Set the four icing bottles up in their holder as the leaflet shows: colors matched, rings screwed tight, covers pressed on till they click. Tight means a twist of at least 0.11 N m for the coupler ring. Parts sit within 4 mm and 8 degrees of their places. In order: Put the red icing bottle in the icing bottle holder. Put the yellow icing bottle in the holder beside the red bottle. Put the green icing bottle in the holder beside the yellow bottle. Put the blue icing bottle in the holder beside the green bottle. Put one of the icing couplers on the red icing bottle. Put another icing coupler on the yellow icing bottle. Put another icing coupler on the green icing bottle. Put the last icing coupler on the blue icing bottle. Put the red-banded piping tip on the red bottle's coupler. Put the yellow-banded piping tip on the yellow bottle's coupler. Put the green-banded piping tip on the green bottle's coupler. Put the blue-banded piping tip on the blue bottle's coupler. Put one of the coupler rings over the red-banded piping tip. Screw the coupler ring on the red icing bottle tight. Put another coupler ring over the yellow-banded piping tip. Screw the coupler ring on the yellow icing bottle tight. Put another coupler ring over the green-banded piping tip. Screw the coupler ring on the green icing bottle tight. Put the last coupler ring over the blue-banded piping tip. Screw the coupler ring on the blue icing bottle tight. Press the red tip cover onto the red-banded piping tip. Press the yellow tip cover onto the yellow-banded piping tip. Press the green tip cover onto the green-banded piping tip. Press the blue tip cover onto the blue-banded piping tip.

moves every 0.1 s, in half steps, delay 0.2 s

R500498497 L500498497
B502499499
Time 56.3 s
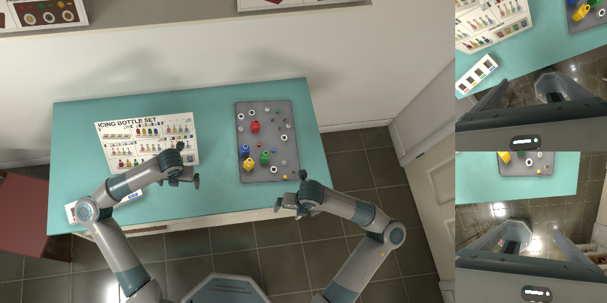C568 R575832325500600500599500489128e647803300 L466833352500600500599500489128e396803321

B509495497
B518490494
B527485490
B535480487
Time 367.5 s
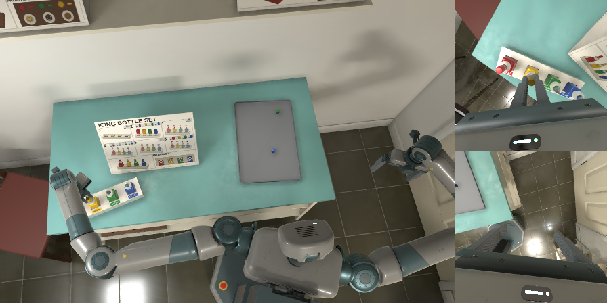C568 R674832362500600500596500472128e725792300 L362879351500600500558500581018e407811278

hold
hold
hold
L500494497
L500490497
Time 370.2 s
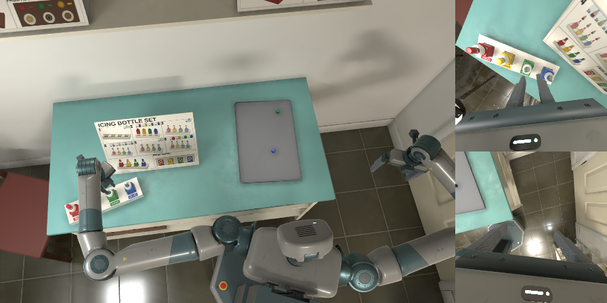C568 R674832362500600500596500472128e725792300 L391869360499600500561501579030e408807277

L658518559500508497500e486510578
L657518561500508497500e486510592
L657518561500508497500e488516608
L656518563500508497500
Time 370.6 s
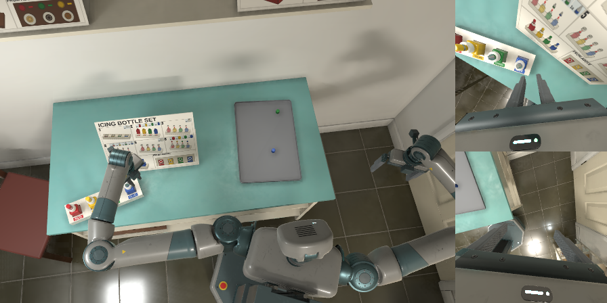C568 R674832362500600500596500472128e725792300 L417872369499600500564501577030e406808285

L654516567500506497500
L653516569500506497500
L651518570500506497500
L651518570502508499500
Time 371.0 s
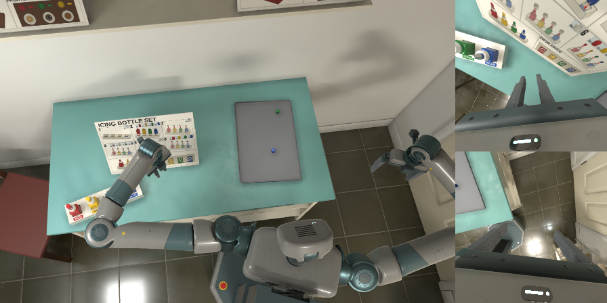C568 R674832362500600500596500472128e725792300 L443875380499600500568501574030e404811305

L648516572502508499500
L648516575502508499500
L647516578502508499500e572544671
L646516579502508499500e588540666
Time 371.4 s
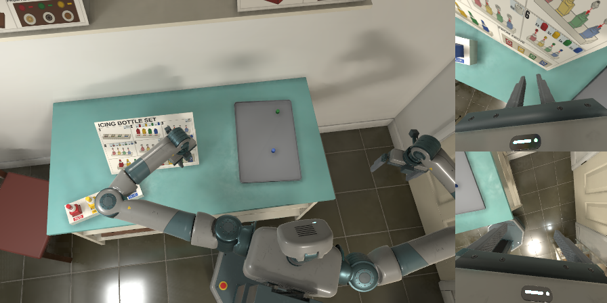C568 R674832362500600500596500472128e725792300 L469878392499600500571501571030e408817334

L644516580502508499500e598534656
L642516581502508499500
L642516584502508499500
L639516586502506499500
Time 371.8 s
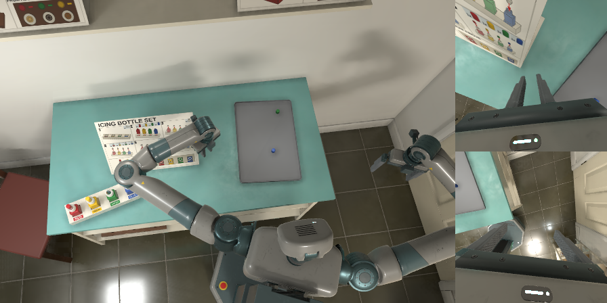C568 R674832362500600500596500472128e725792300 L493881406499600500574501568030e422825362

L637516588502506499500
L637516590502506499500
L635516592502508499500
L635518594502508499500
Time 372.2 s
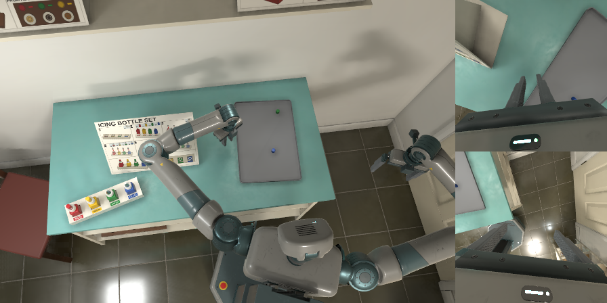C568 R674832362500600500596500472128e725792300 L517884421500600499576501565030e442830384

L631518597503508500500
L631516600503508500500
L628516602504508499500
L625516602
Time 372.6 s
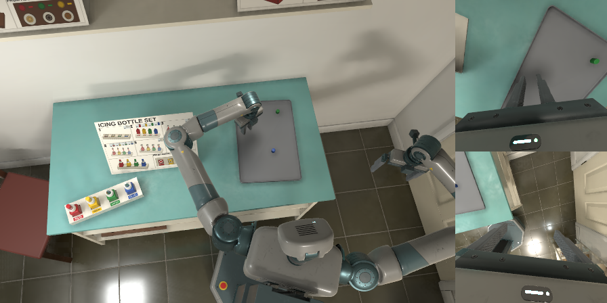C568 R674832362500600500596500472128e725792300 L540888437500600498579501561030e466833399

L622516604504506499500
L617516600
L602518591504504499500
L584522577
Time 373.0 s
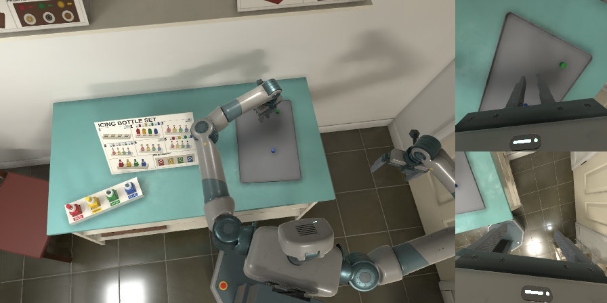C568 R674832362500600500596500472128e725792300 L562891455500600499581501558030e493833407

L556522556504502499500
L532522536
L510516517
hold
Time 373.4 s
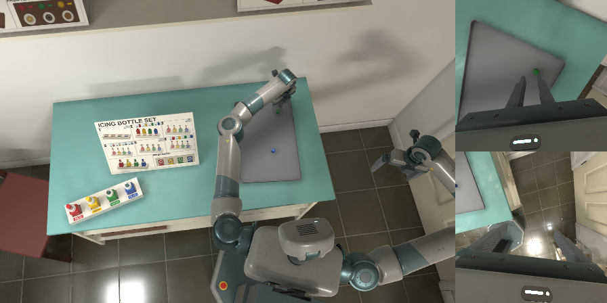C568 R674832362500600500596500472128e725792300 L579894468500600499582501557030e518831409

L496502501502500499500
hold
hold
hold
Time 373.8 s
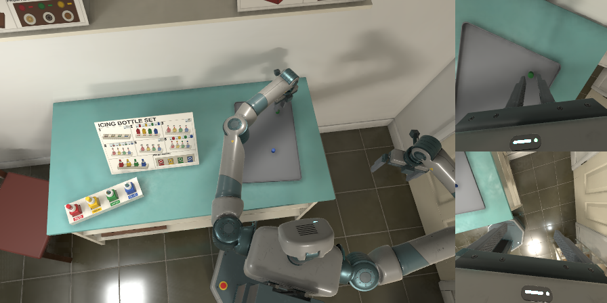C568 R674832362500600500596500472128e725792300 L580897470500600500583500556030e522831408

hold
hold
L495500496
L493500498
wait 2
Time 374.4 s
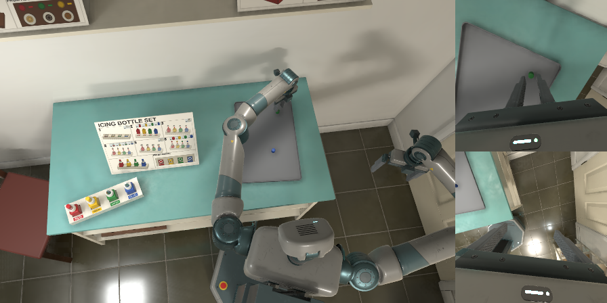C568 R674832362500600500596500472128e725792300 L580897470500600500583500556030e521832408

hold
L500512497
L500526497
L502542496
L500546497
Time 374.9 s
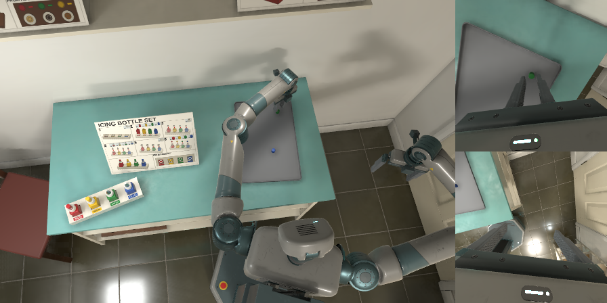C568 R674832362500600500596500472128e725792300 L580897471500600500582500557030e521832408

L498540497
L496528498
L497514500
hold
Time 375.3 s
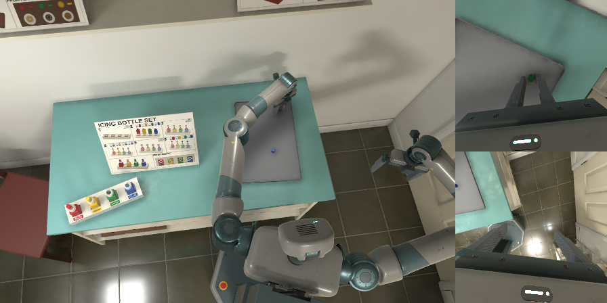C568 R674832362500600500596500472128e725792300 L580905470500600500583500556030e522836408

hold
L498498497500500500470
hold
hold
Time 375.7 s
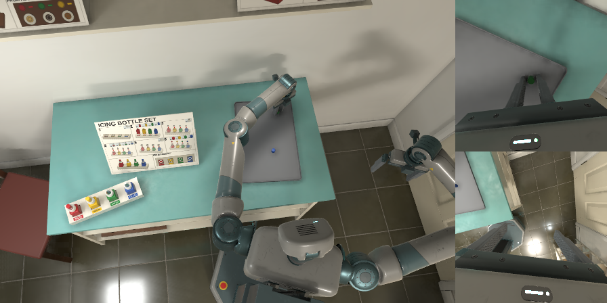C568 R674832362500600500596500472128e725792300 L580907471500600500583500556030e522837408

hold
L499494498
L498480497
L495464494
L477446479
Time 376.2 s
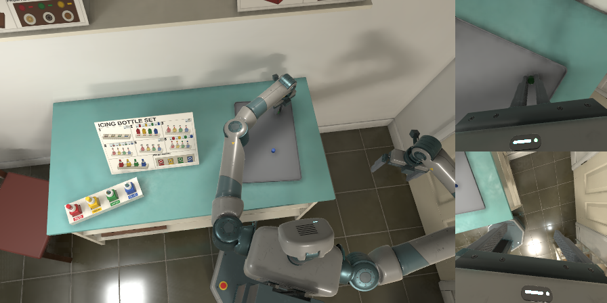C568 R674832362500600500596500472128e725792300 L580907470500600500583500556018e522837408

L459436461
L431440437
L412452421
L398468409
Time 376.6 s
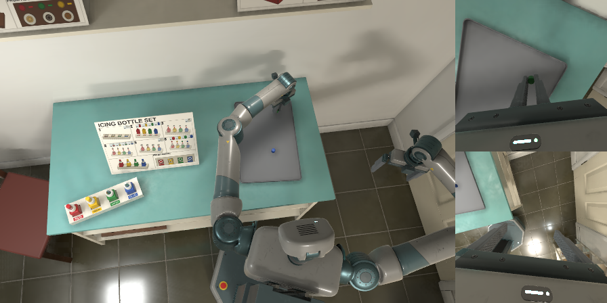C568 R674832362500600500596500472128e725792300 L577898467500600501583500556018e516834409

L394476407497498500500
L391482407
L391482407
L388482409496498501500
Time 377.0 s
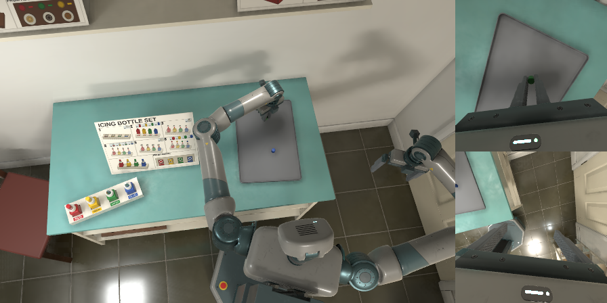C568 R674832362500600500596500472128e725792300 L558892451500600502582499557018e485834406

L388482409
L387482412
L386482413497498500500
L384482414
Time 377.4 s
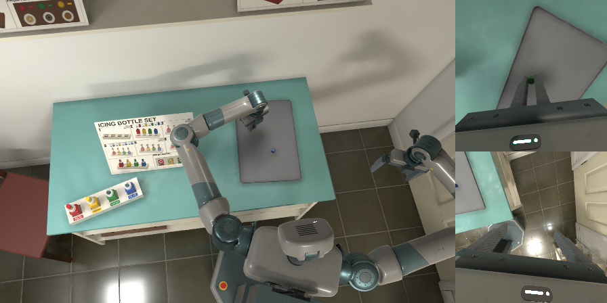C568 R674832362500600500596500472128e725792300 L542889438500600501582499558018e469833400

L384482417497498500500
L384482417
L383482420497498502500
L382480421
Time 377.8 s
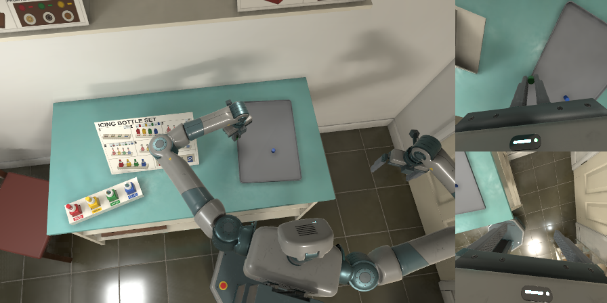C568 R674832362500600500596500472128e725792300 L523886424501600501581499558018e448832389

L381480424498496501500
L380480425
L378482426
L378480429
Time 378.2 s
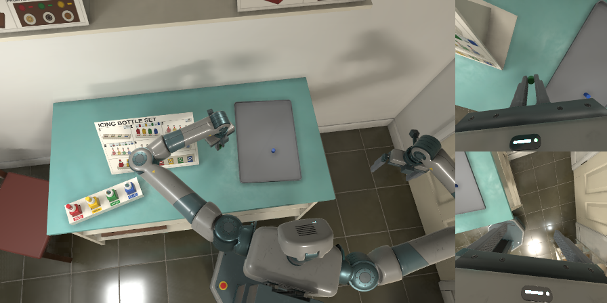C568 R674832362500600500596500472128e725792300 L503883411500600501580500559018e431828373

L379480430497498500500
L377480432
L378482433
L377480434
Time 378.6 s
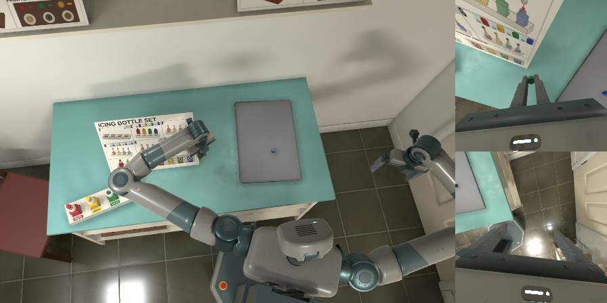C568 R674832362500600500596500472128e725792300 L482880399500600500580499560018e415822351

L376480437501498502500e463468363
L375480438e473472363
L374480441
L374482441498498501500
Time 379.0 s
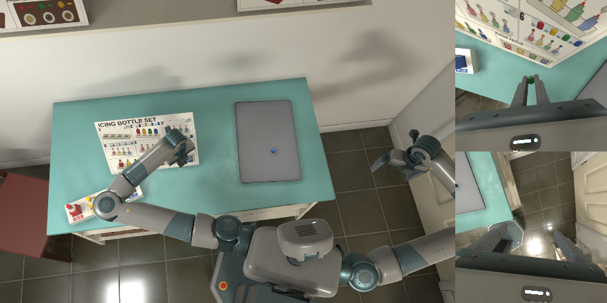C568 R674832362500600500596500472128e725792300 L461877389500600500579500561018e407815326

L374480444
L372480445498498501500
L371480446e505486402
L370480449e507492415
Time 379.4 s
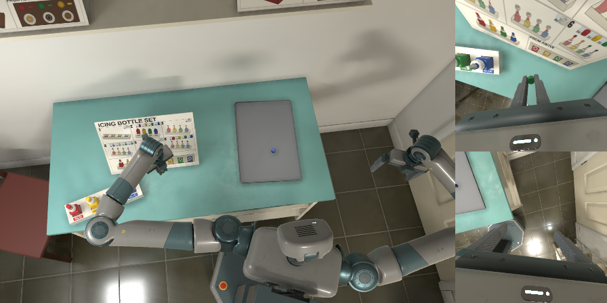C568 R674832362500600500596500472128e725792300 L437874378501600500579500561018e404810299

L369480450501498502500e509494428
L368482453e510492436
L368482453500496503500e509492448
L368480456e507496462
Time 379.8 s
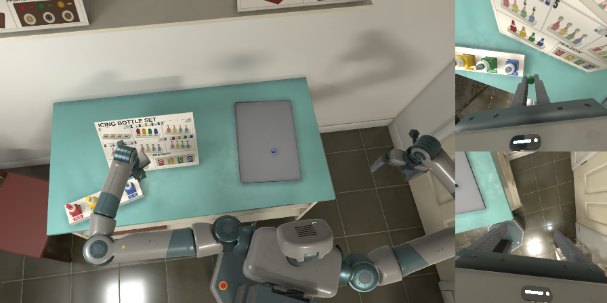C568 R674832362500600500596500472128e725792300 L414871370501600500578499562018e406808285

L370482459
L378486463
L393494467
L421504477
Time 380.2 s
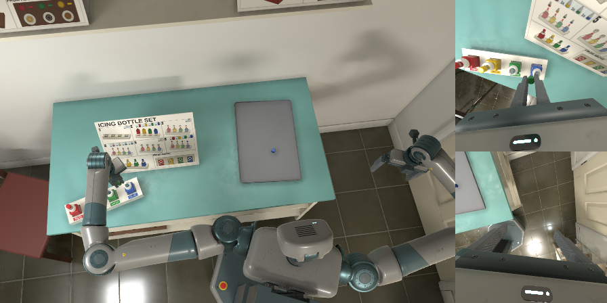C568 R674832362500600500596500472128e725792300 L395869364501600500578499563018e407808280

L448512484
L474512492
hold
hold
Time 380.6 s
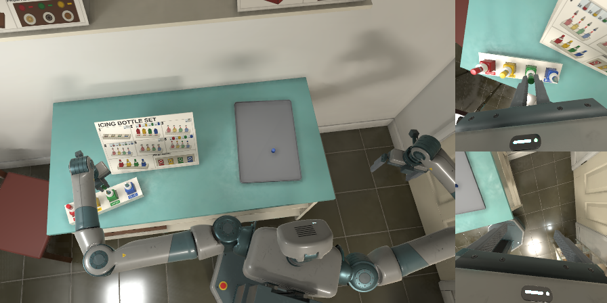C568 R674832362500600500596500472128e725792300 L381870360501600500577500563018e407807279

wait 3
L503496498
L506496498
hold
hold
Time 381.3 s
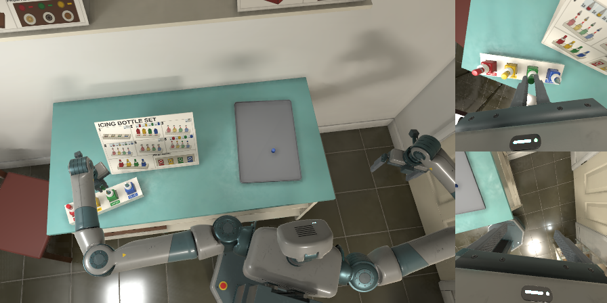C568 R674832362500600500596500472128e725792300 L381870360500600500577500563018e407807279

hold
hold
L507510492
L510520487e502512486
L512530486
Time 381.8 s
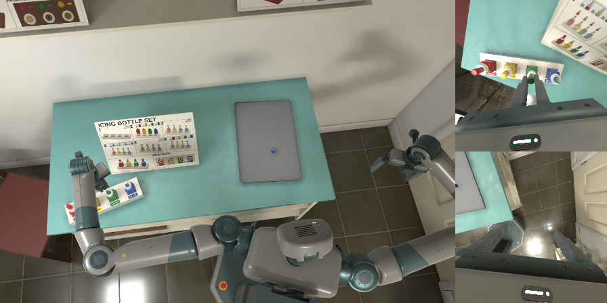C568 R674832362500600500596500472128e725792300 L381870360500600500577500563018e407807279

L509530488
L505528494
L503524498
L503520498
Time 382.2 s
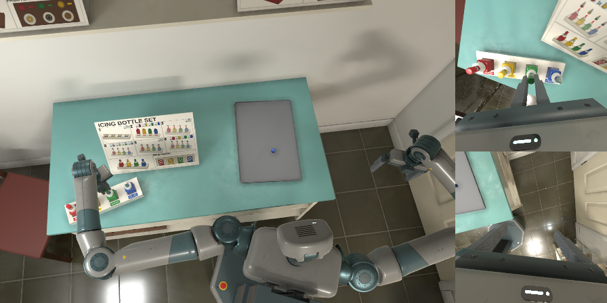C568 R674832362500600500596500472128e725792300 L383875358500600500577500563018e407809277

L503516498
L500516497
L500520497
L500522497
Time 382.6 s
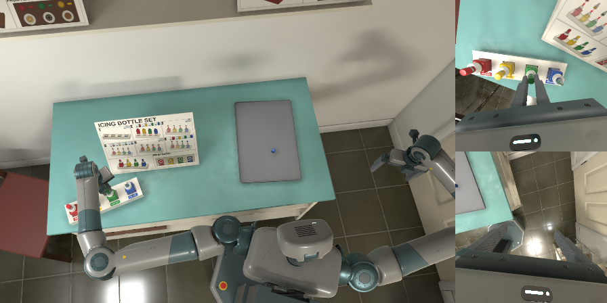C568 R674832362500600500596500472128e725792300 L383878358500600500577500563018e407809277

hold
L500514497
L500506497
L499502498
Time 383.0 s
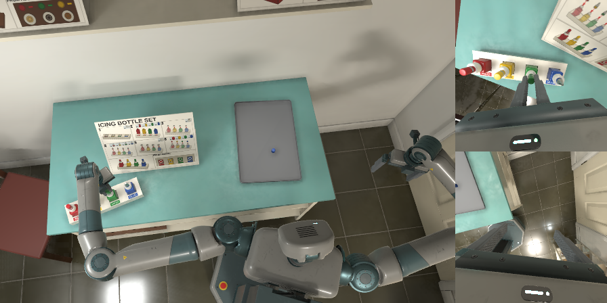C568 R674832362500600500596500472128e725792300 L383879358499600500577501563018e407809277

L500498497
hold
hold
hold
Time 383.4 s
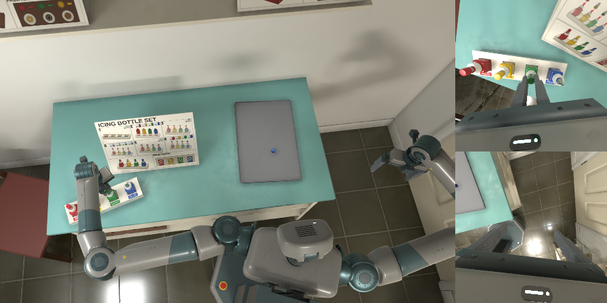C568 R674832362500600500596500472128e725792300 L383878358500600500577500563018e407809277

L500494497
L500492497
L500490497
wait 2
L502496499
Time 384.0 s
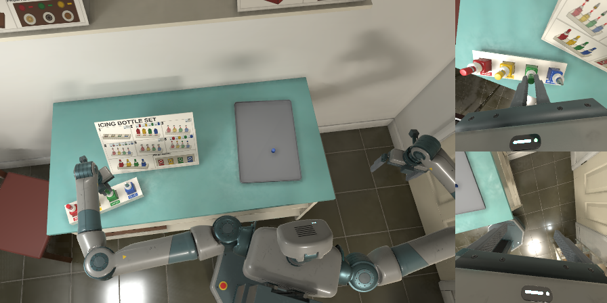C568 R674832362500600500596500472128e725792300 L383878358500600500577500563018e407809277

hold
hold
L500502497
L500504497500500500511
